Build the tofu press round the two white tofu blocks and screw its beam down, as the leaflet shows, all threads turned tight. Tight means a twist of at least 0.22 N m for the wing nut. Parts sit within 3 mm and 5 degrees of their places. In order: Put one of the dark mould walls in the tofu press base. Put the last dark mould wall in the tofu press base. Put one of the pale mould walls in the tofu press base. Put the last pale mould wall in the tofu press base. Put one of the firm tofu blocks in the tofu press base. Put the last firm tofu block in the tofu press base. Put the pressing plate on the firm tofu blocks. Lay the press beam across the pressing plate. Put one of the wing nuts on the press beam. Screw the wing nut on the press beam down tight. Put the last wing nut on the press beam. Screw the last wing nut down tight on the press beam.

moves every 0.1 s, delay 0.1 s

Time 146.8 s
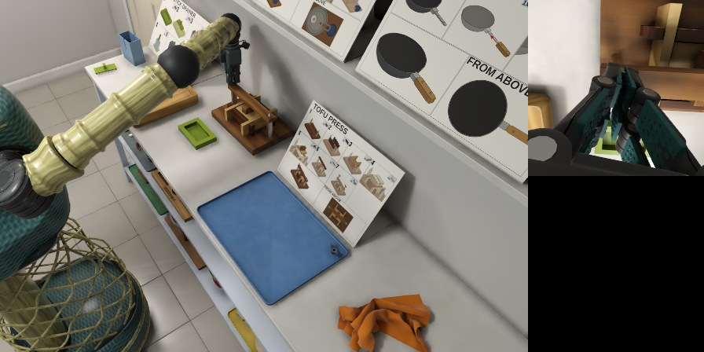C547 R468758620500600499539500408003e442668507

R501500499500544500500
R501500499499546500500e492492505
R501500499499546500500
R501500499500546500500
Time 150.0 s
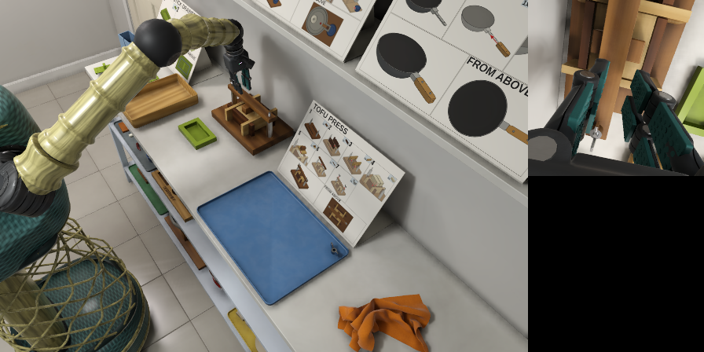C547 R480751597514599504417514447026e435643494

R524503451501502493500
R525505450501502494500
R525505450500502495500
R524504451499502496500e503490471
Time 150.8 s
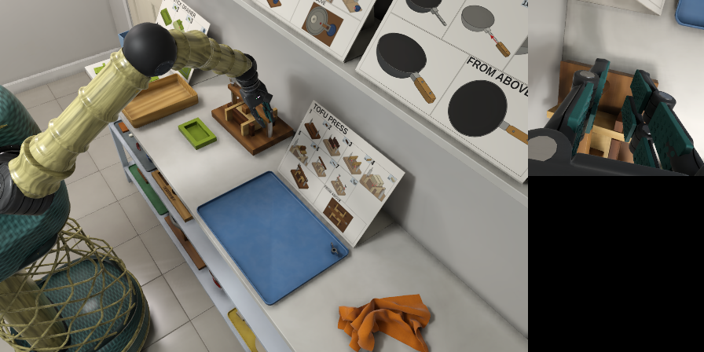C547 R501756553529596503417527451026e437631466

R523508452496502498500
R524508452496501499500
R523508451495501500500
R523508451495502500500e507505478
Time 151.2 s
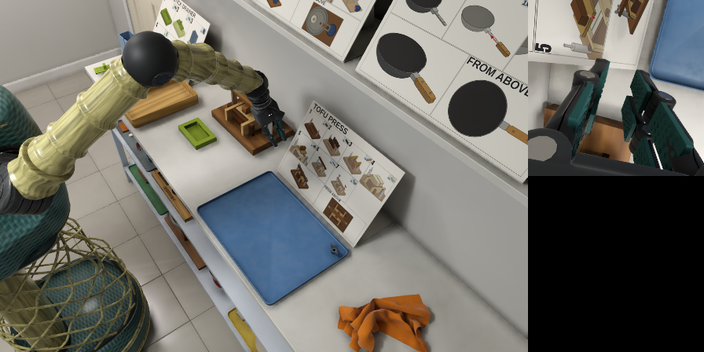C547 R511759532531595498417526451026e439630455

R523509452495502500500e508506478
R524509452495502500500e509507478
R524509451495502501500e509509477
R523510451496502502500e509511476
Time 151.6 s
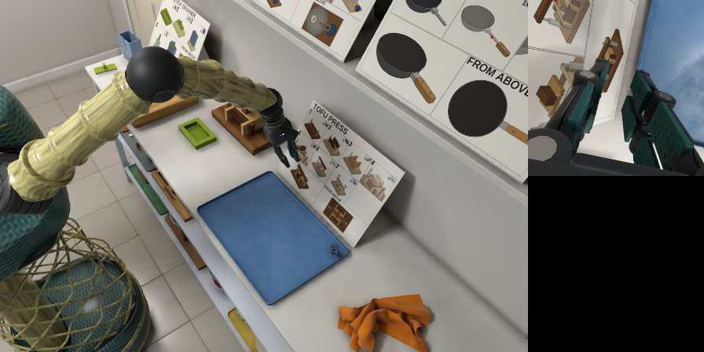C547 R522763510530595490415522451026e443633445

R523510452497503503500e510512474
R522510452497503503500e511514472
R522511452498503504500
R523512452500503505500
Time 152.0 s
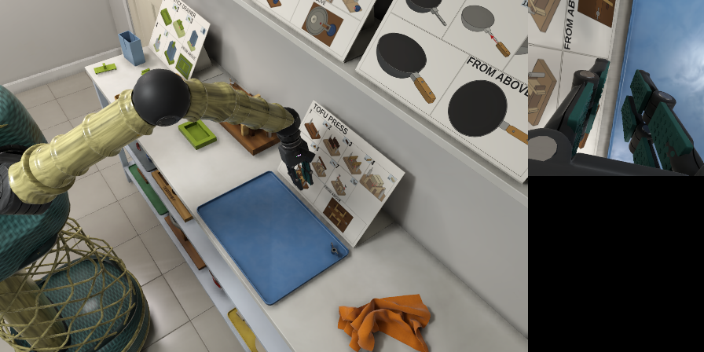C547 R532768488525596485413515454026e448638433

R523512452502503505500
R522513452503502506500e510526461
R522513452504503507500e510530459
R522513454505503507500e509531461
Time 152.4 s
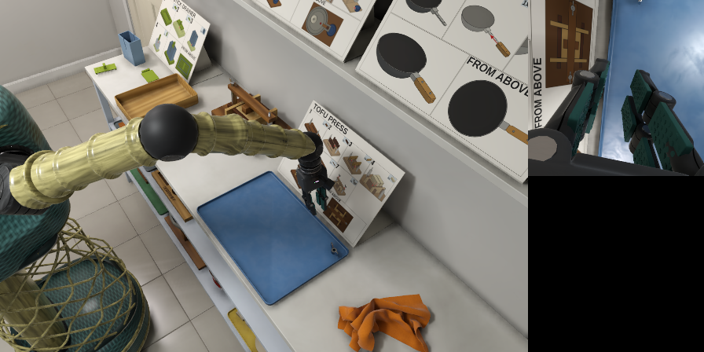C547 R542774467515598488410509458026e452648417

R521513455505503507500e508532464
R520512458505503507500
R516510464505503506500
R512508471505502504500
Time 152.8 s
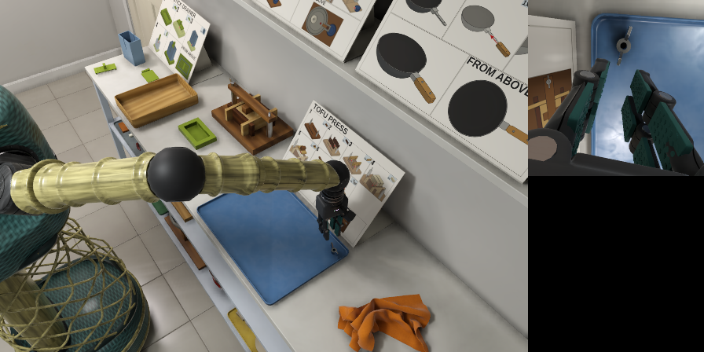C547 R551780448503600495407501463026e456662401

R507504483503501502500
R503501492501501501500
R501499497
R499498500500500500500
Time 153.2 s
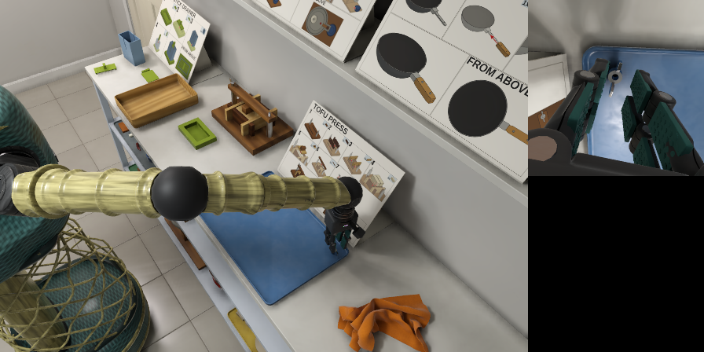C547 R555782440499600500406499465026e457669396

R498497502
R498497503
hold
R498499502
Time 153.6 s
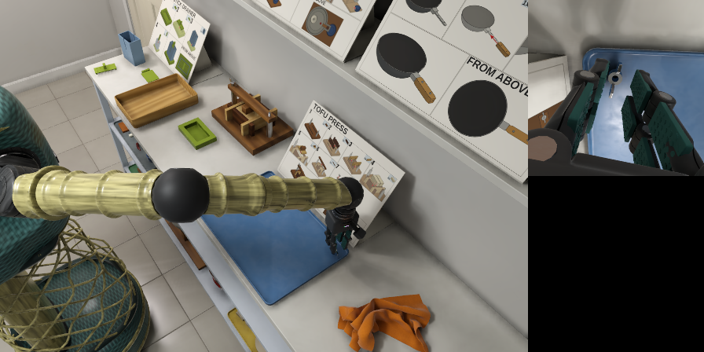C547 R555782440499600500407499465026e457668396

hold
hold
hold
hold
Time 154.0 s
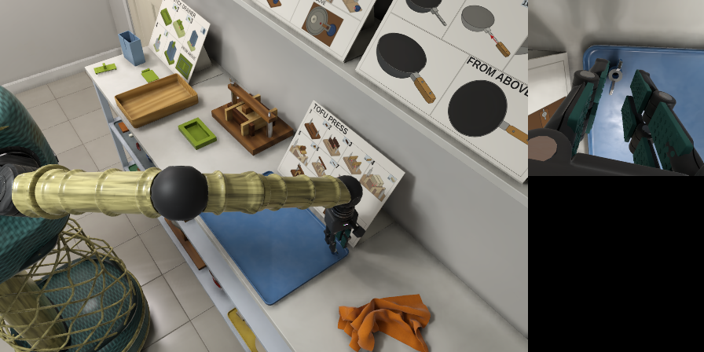C547 R554781441499600500407499464026e457668396

R500502498
R500503497
hold
R501502499
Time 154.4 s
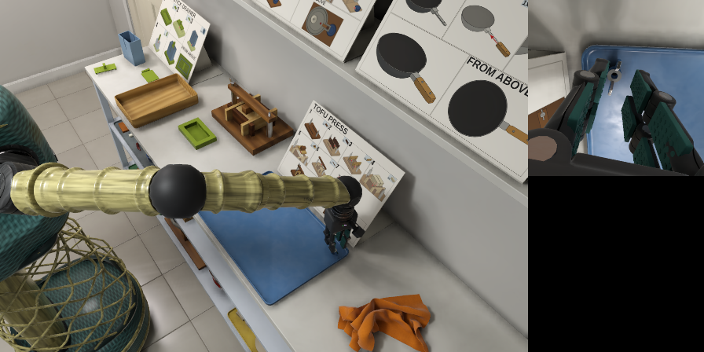C547 R554782441499600500407499464026e457669396

R500500500
hold
R498503503
R498513505
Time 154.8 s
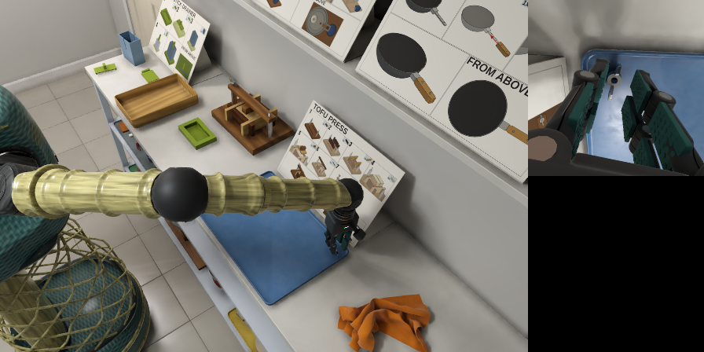C547 R555783440499600500407499465026e457669395

R498518505
R499516503
R499509502
R498504501
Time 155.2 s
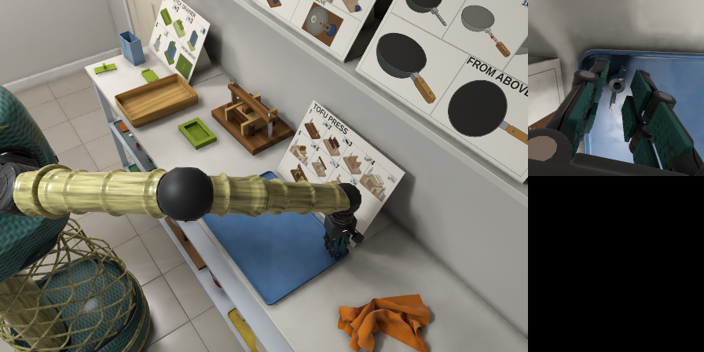C547 R555790441499600500407499464026e459672398

hold
hold
R500500499500500500474
R500500499
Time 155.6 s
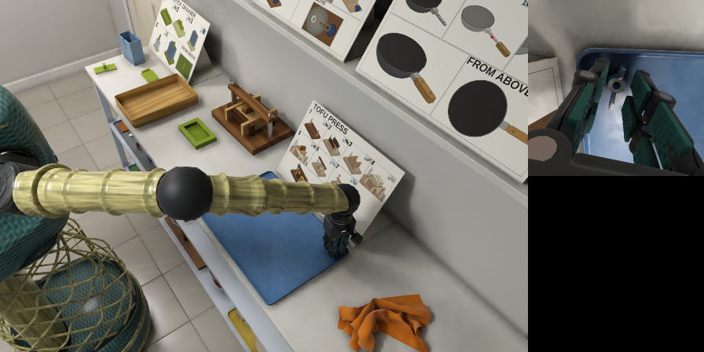C547 R554790442499600500407499464025e459672398

hold
hold
hold
hold
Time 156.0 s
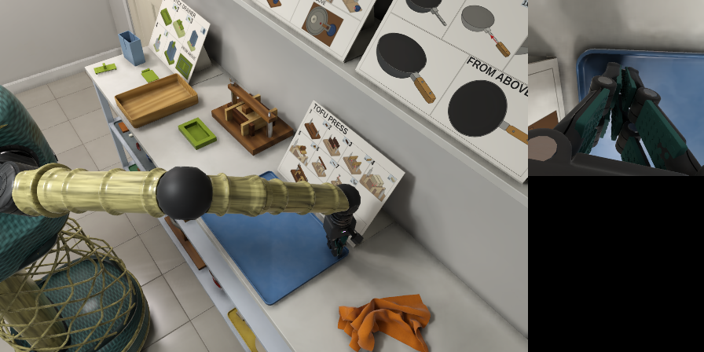C547 R554790441499600500407499464003e459673398

R499500499
hold
hold
hold
R498488506499499500500e498495500
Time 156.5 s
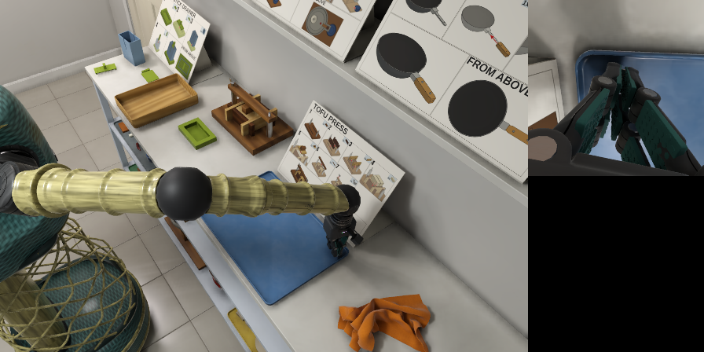C547 R554790441499600500407499464003e459673398

R495476514499497500500
R489470528500494500500
R483473541500492500500
R480474549500491500500
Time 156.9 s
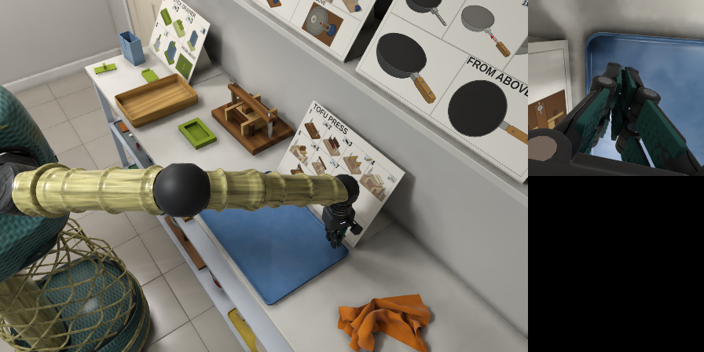C547 R553783447499600500408499460003e458668398

R479475549500490500500e499486516
R479476548500490500500e499489515
R480477549500491500500e500490518
R480479549500491501500e500491520
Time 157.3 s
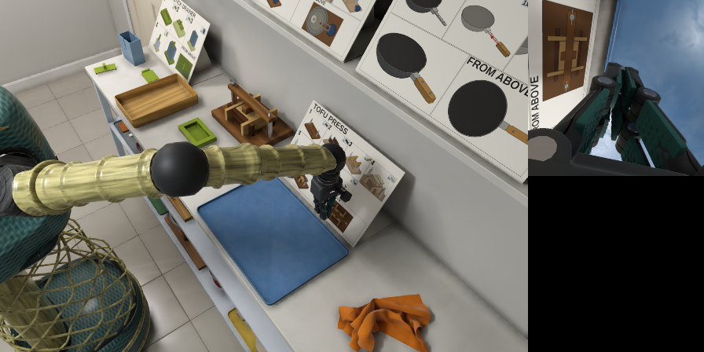C547 R545772467500600499415500447003e456659406

R481481548500490501500e500492520
R483483545500490500500
R484483544501490500500
R482484544501490501500
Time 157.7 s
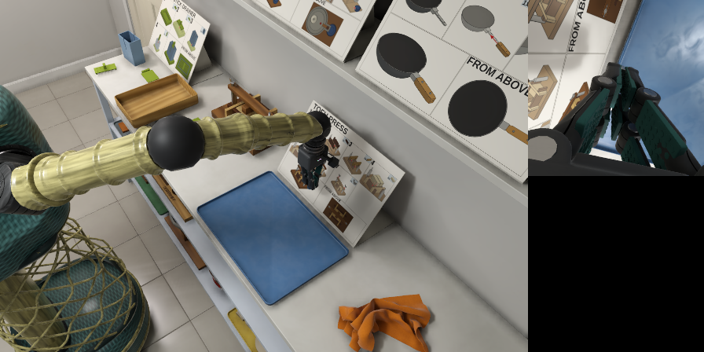C547 R536763489500600498424499435003e455654417

R480482547500490500500
R479482550500490500500e499493526
R480483550500490500500
R481485548501491500500
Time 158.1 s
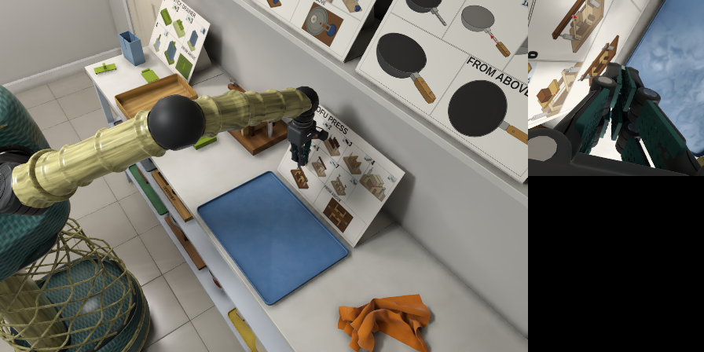C547 R528756509500600499435499424003e455650428

R481485548501491500500
R480485549500490500500
R479486549500490500500
R480487550501490500500e498500530
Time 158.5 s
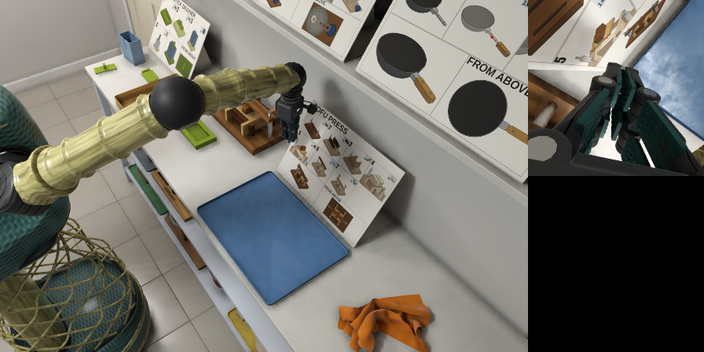C547 R520750531500600499446499416003e453647442

R480488549501490500500e498502530
R480490549500489500500
R480490549500489500500
R480494547500491500500
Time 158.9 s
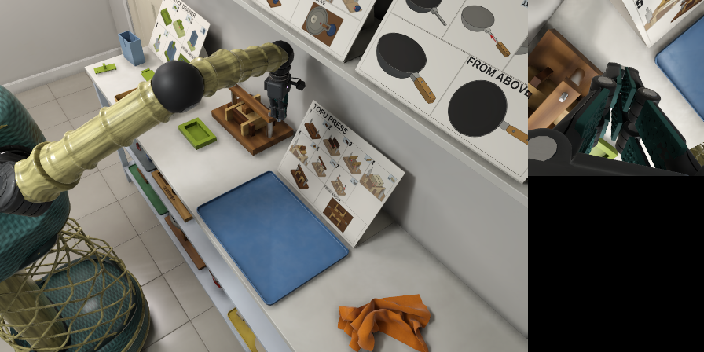C547 R511744552500600499461499408003e451647456

R482499542501492500500
R489512527501494500500
R496521513
R500518503
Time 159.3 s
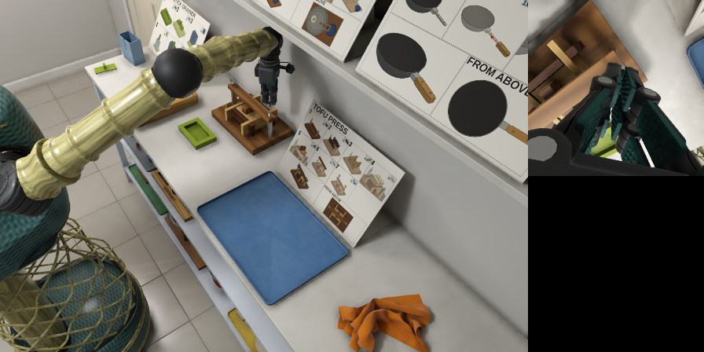C547 R504745570500600499472499404003e450649470

R500510500
R499504500
R499502500
R500501500
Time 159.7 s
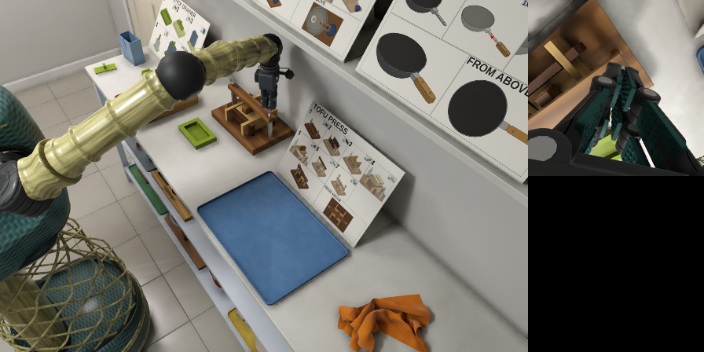C547 R504751571500600499472499404003e451651471

hold
R500500499
hold
R500499500
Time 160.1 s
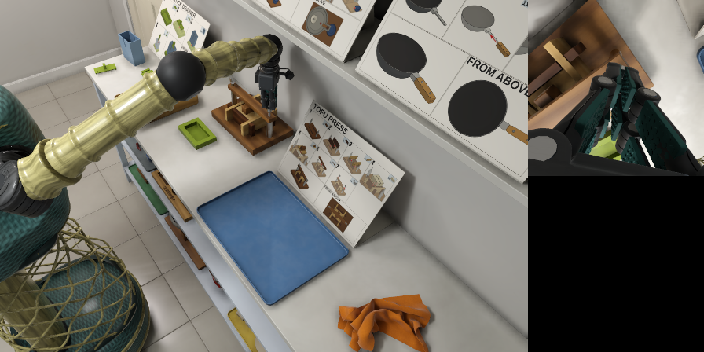C547 R504751571500600499472499404003e451651471

hold
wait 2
R499499501
R499498503
hold
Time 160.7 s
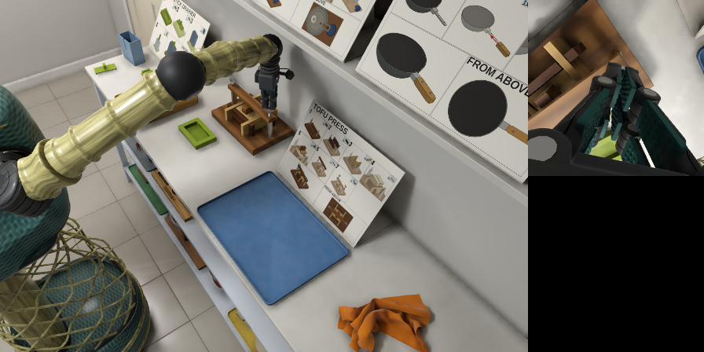C547 R504751571500600499472499404003e451651471

R499499501
hold
hold
R500503499500499500500
R500506498e504505497
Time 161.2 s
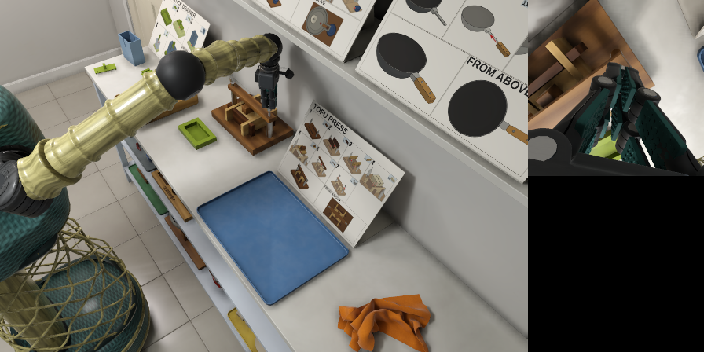C547 R504751571500600499473499404003e450651472

R500506499
R500504499
R500503500
R500503500
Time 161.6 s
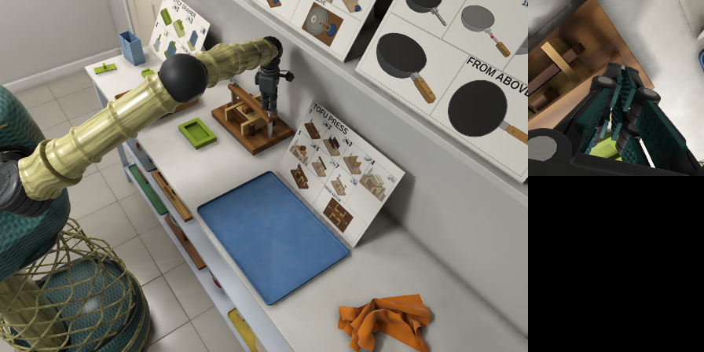C547 R504753571500600499473499404003e452653471

R500502500
hold
hold
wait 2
R500502499
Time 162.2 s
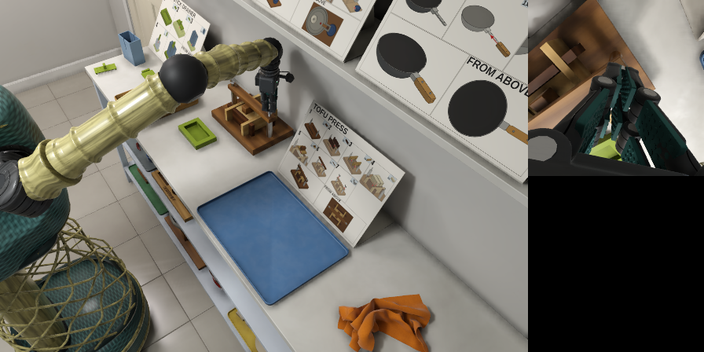C547 R504754571500600500473500404003e452653471

R500505499
R500505499
R500504499
hold
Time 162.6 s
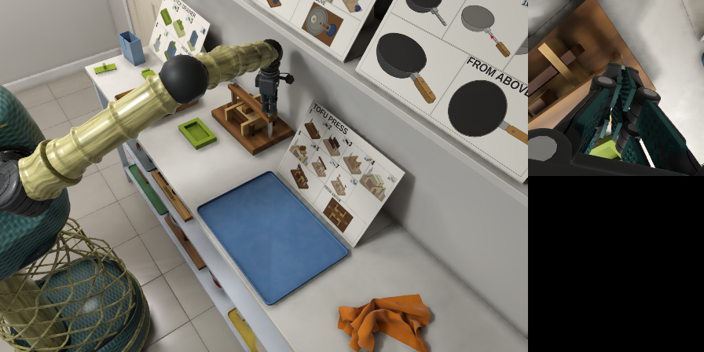C547 R504756571500600500473500404003e452654471

R500501499500500500510
R501500499500500500506
R501498499
R500492500
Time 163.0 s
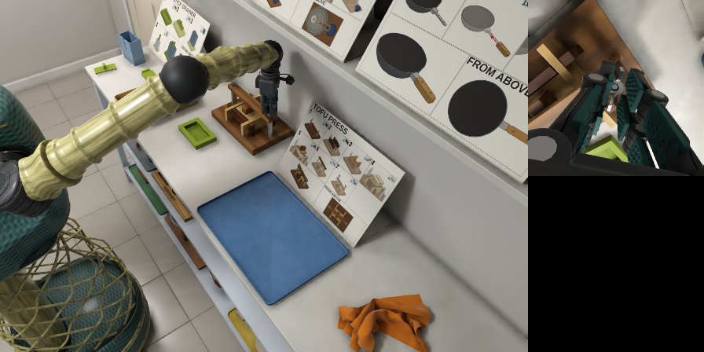C547 R505756570500600500473500404012e452654471

R498486501499500499500
R496487497497500492500
R495492493496500485500
R493495492495500482500
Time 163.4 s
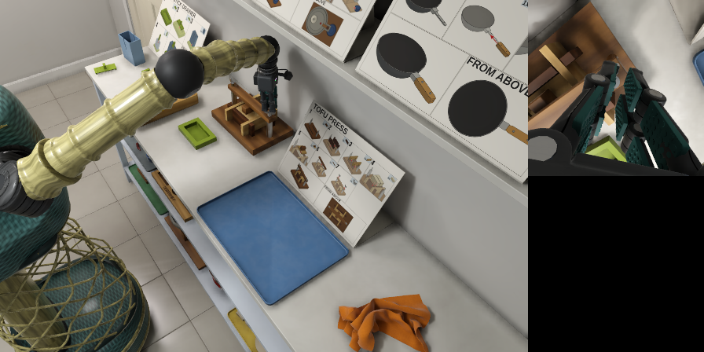C547 R504752569508600497473499404012e450650472

R494496492495500481488
R497497490494500481500e472471516
R500498486494500481500
R502501489494500482500
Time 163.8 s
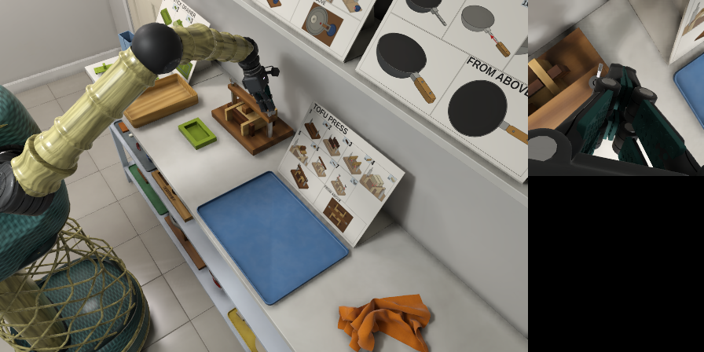C547 R503750565535593490473499404000e438637477

R502503494495500481500
R497505502495500481500
R491506506495501482500
R489504512496501489500
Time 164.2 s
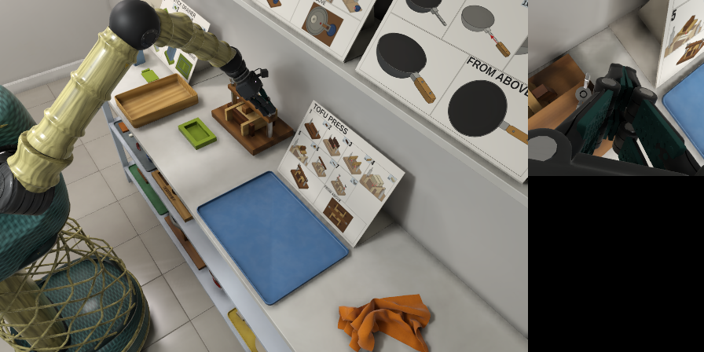C547 R502752563559579484473500404000e424629490

R492501518498500496500e491506519
R496501513
hold
hold
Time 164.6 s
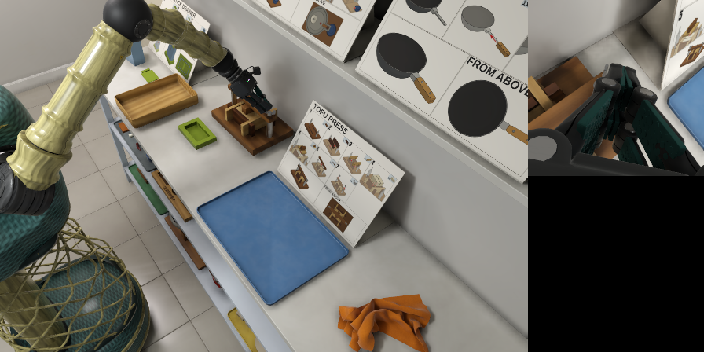C547 R500753568564574481473499404000e417630501

hold
R505500510
R512500519
R520500523
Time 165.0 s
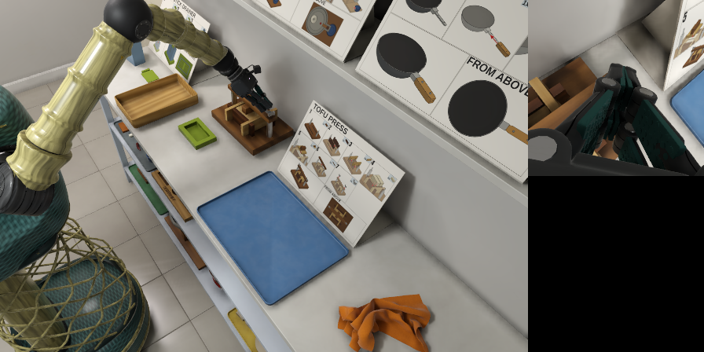C547 R501753571564574481473499404000e418631502

R525501518
R525502504
R520502490
R510502481e507496487
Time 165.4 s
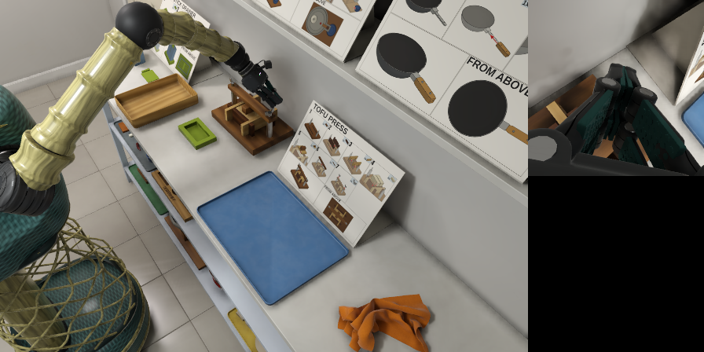C547 R511753576564575481473499404000e422638505

R499501477
R489500476
R482500476
R476500483
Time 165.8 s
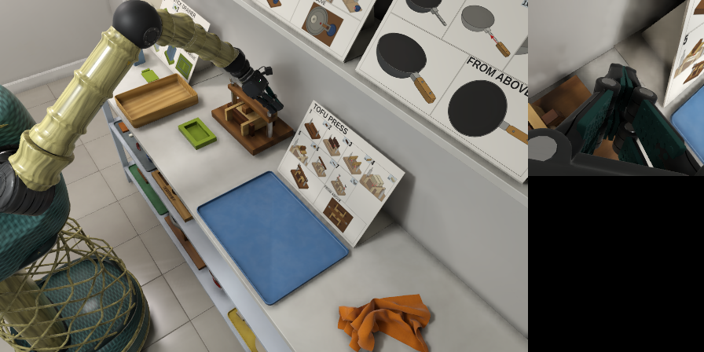C547 R509753567564574481473499404000e423634500

R474500495e488489499
R480501510
R490501520
R501501524
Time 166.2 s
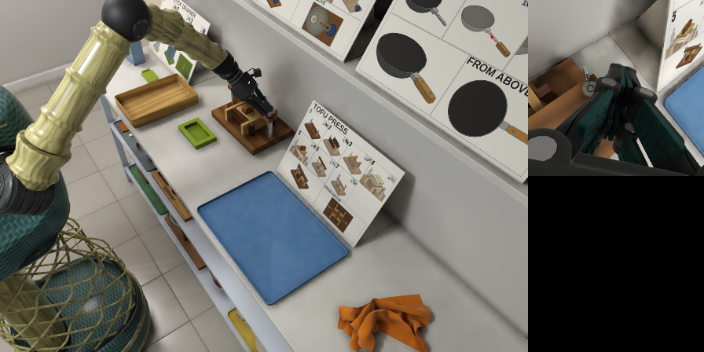C547 R500753566564574482473499404000e418629499

R510500524
R520500522
R526501518e516520505
R525501504
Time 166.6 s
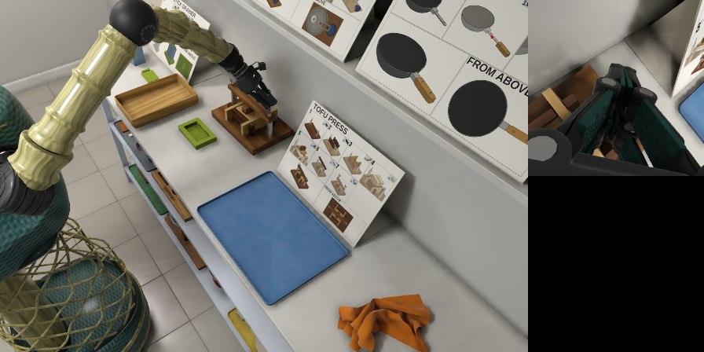C547 R506753576564575481473499404000e420635505

R519501489
R508501480
R498500477
R489500475
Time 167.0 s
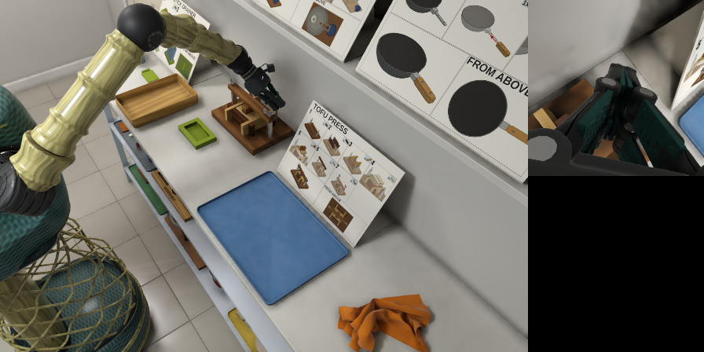C547 R512754572564575481473499404000e424637502

R481499475
R476500483e489484493
R474500497e490490499
R481502511
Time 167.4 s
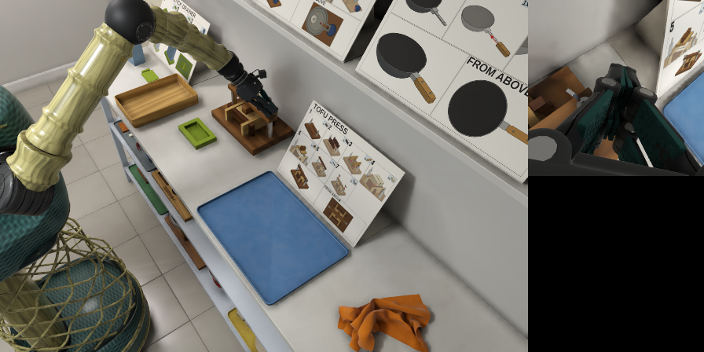C547 R504753563564574482473500404000e420630498

R491501521
R502500524
R511500524
R520500522
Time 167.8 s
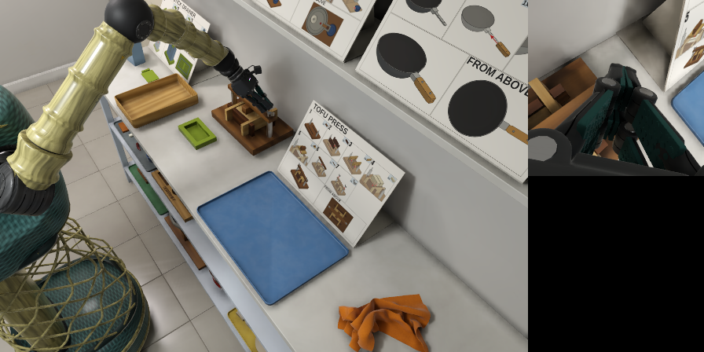C547 R501753572564574481473499404000e418632502

R526501517
R525502503e515512497
R519502488
R508501479
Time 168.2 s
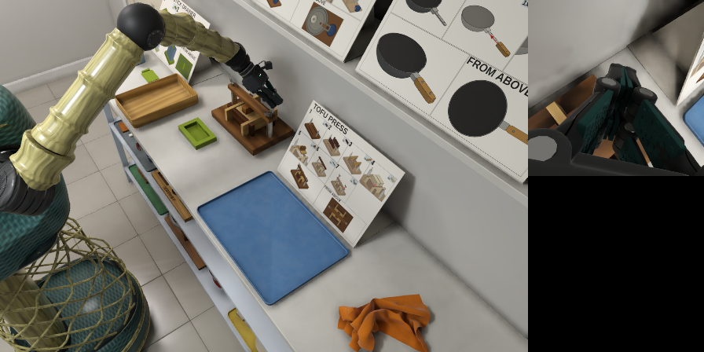C547 R511754576564575481473499404000e423638505

R497500477
R487499475
R480499475
R476500484e489485493
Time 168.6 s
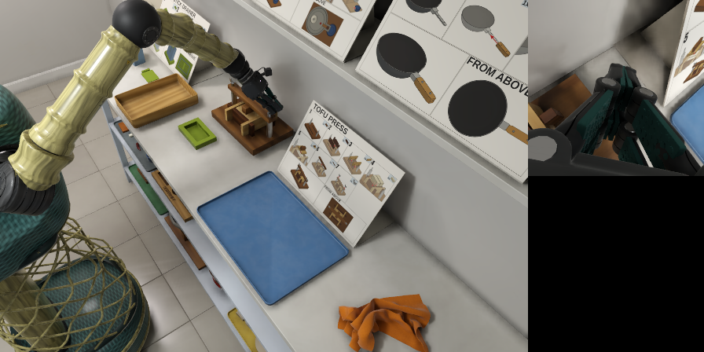C547 R509754566564574481473499404000e422634500

R475501499
R482502513
R491501522
R502500525
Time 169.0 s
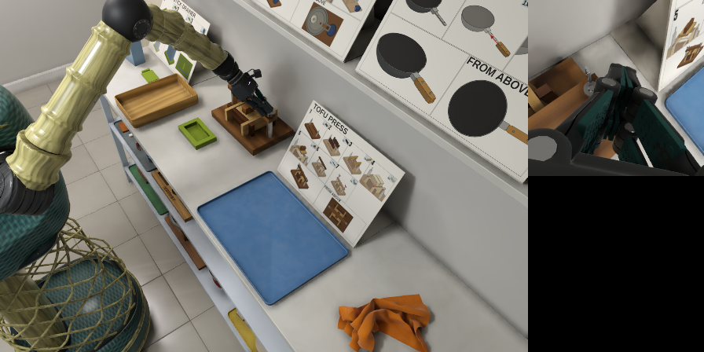C547 R500754567564574481473499404000e418629500

R512499523
R521500521e513518506
R526501516
R525502502
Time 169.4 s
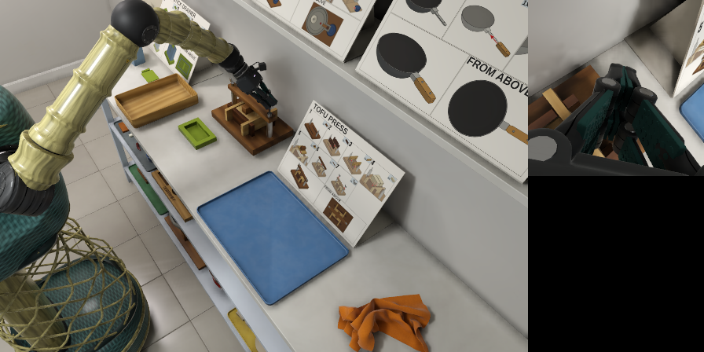C547 R506753576564575481473499404000e420636505

R518502487
R506501479
R496499476
R486499474e494483486
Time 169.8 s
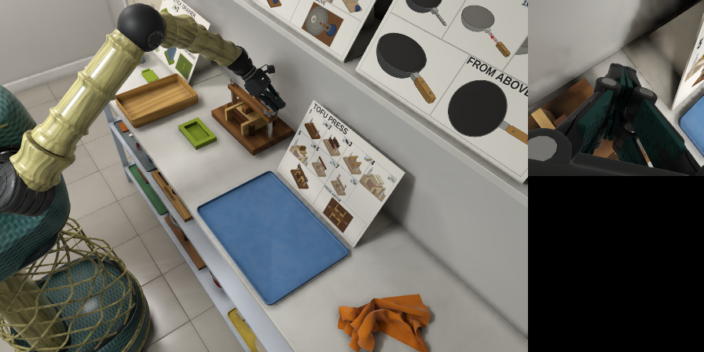C547 R512754571564575481473499404000e424637502

R479499475e491481487
R475500486
R476500499
R484495504
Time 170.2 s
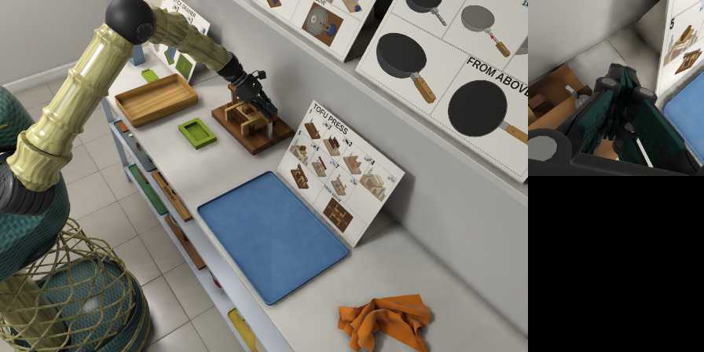C547 R503754563564574482473500404000e420630498

R494489503500500502500
R501490503502500508500
R504496504504500515520
R506501506505500518500
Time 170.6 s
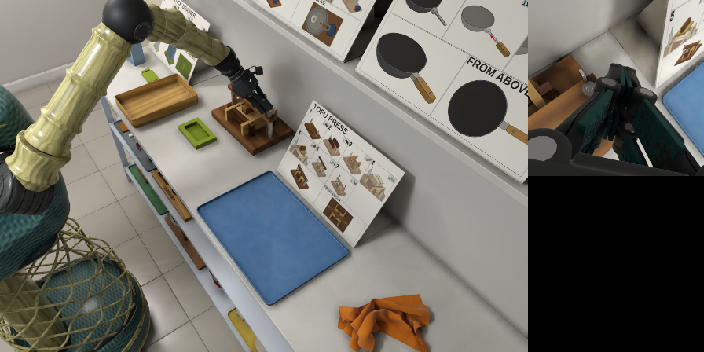C547 R501750565558580483473499404000e420628495

R506503505505500519540
R504503505506500519500
R504502506506500519521
R504503506506500519500e534530475
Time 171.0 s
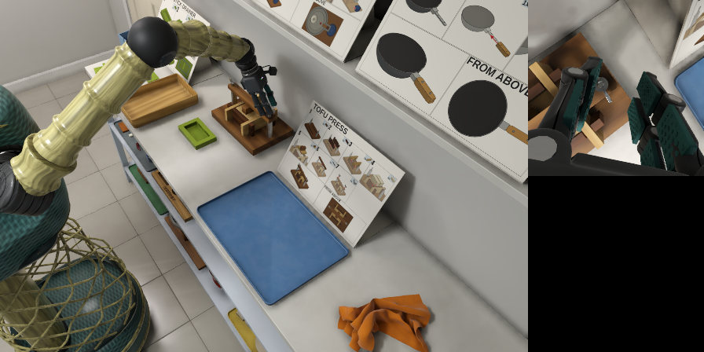C547 R502752568533594490473499404043e435635482

R504504505505500519500e532532478
R504505504505500519500
R503504505505497517500
R502503504503481511500
